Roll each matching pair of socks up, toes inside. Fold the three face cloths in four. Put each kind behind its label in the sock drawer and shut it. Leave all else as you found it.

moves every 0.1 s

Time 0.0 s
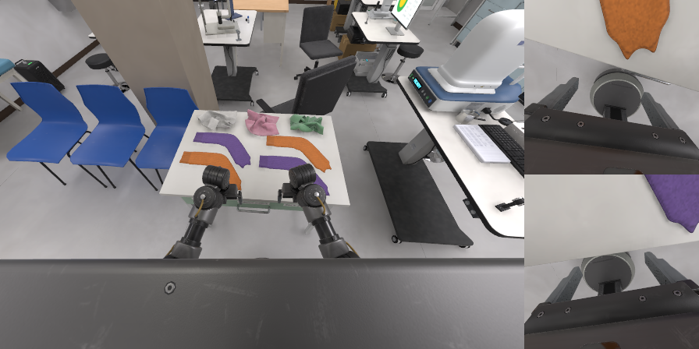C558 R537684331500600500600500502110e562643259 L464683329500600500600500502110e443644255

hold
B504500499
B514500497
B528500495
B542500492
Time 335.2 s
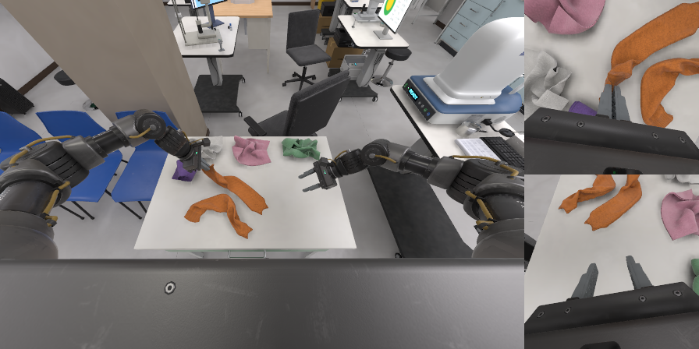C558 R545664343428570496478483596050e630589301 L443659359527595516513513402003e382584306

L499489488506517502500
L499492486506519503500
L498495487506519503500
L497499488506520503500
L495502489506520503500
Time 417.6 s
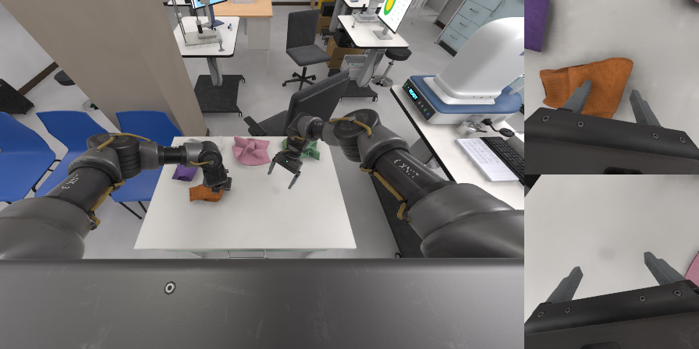C558 R522678355468586461422499563108e563580330 L453684348484595526598518495068e410589320

hold
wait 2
L500502500
L500505500
L500506499
L501506499
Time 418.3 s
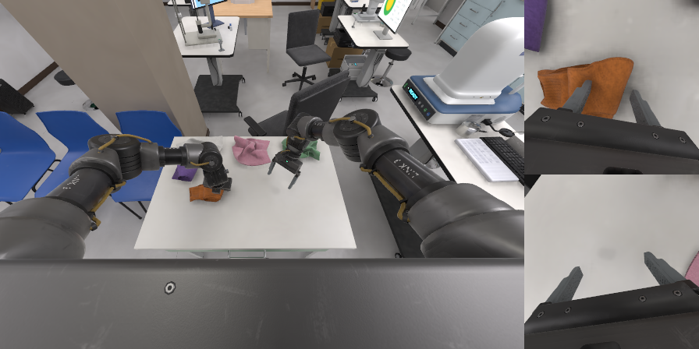C558 R522678355468586461422499563108e563580330 L453685348484595526598518495068e410590319

L500506500
L500506500
L500506500
L500500500
hold
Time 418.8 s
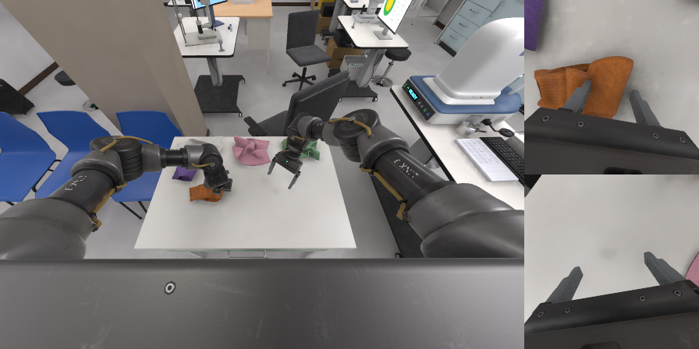C558 R522678355468586461422499563108e563580330 L453687348484595527598518495068e411591319

hold
hold
hold
hold
L499501500500500500497
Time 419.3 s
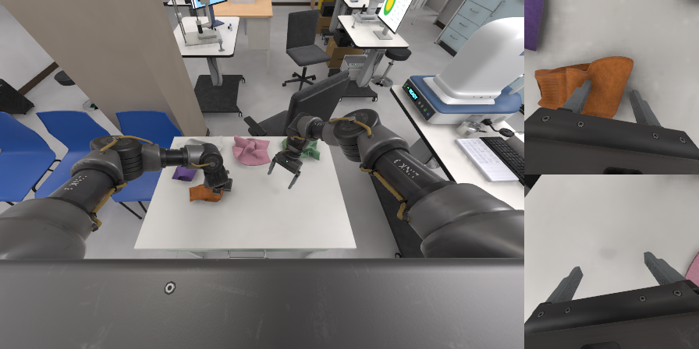C558 R522678355468586461422499563108e563580330 L453687348484595526598518495068e411591319

L499502500500500499497
L499503500500500499491
L498502500500500500500
L497502500500500502493
L496502500500500503500
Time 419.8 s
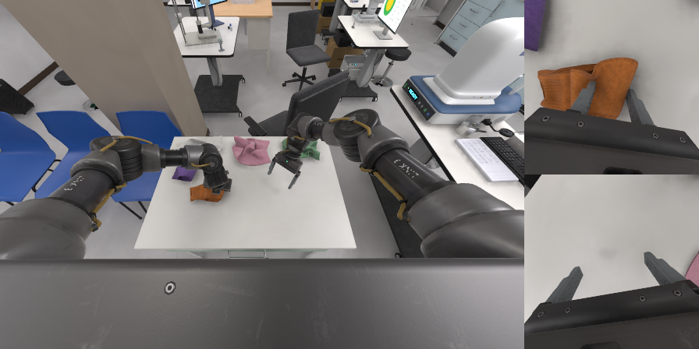C558 R522678355468586461422499563108e563580330 L452687348482595527598520495053e411591319

L496502500500500503493
L495502500500500503500
L495501500500501504492
L495501500501500505500
L496502500501500505493
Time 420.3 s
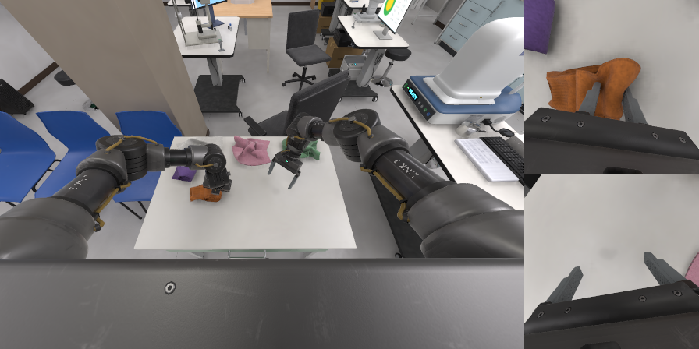C558 R522678355468586461422499563108e563580330 L450687348476593527596527494038e414592320

L495502500500500505500
L496501500500500506494
L495501500500500507500
L496501500500500507493
L496501500500500507500
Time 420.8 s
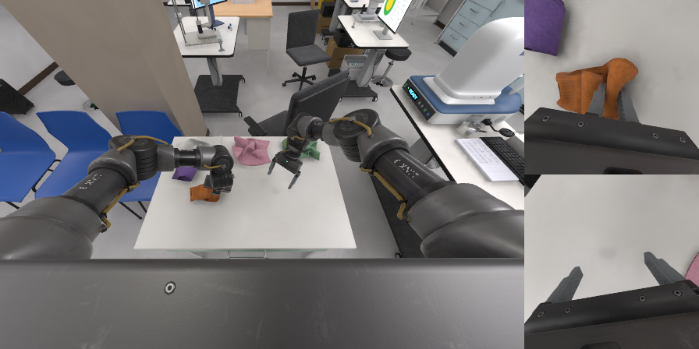C558 R522678355468586461422499563108e563580330 L448686348466590528593537495021e420592321

L496501500501500506490
L495501501501500504490
L495500500500500501493
L496501500499500499493
L498501500500500499494
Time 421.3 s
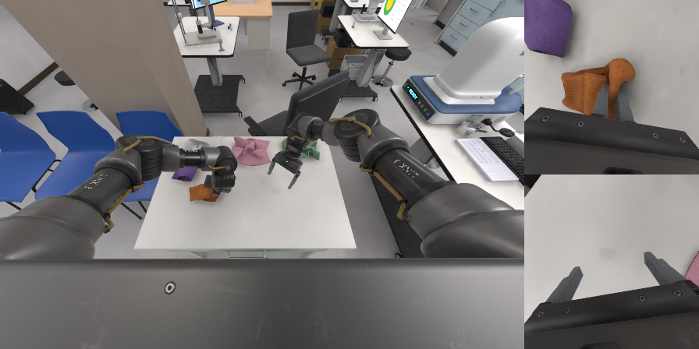C558 R522678355468586461422499563108e563580330 L446686348461588528591542494012e422593321

L498502500500500500494
L499502500500500500494
hold
hold
hold
hold
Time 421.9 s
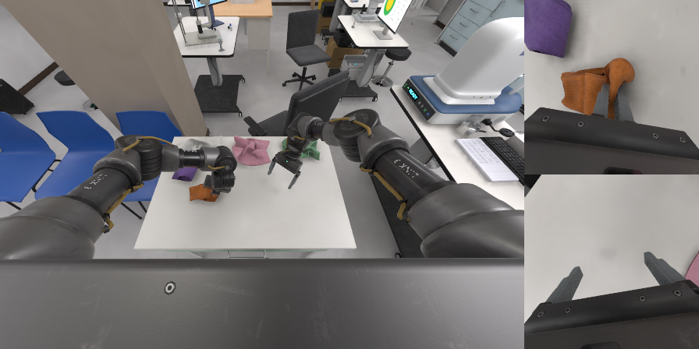C558 R522678355468586461422499563108e563580330 L446686348462588528591541494011e422593321

L499499501500499497500
L499497501499499493500e484491501
L498494501499498489500
L498491500499498485500
L497489500499498483500
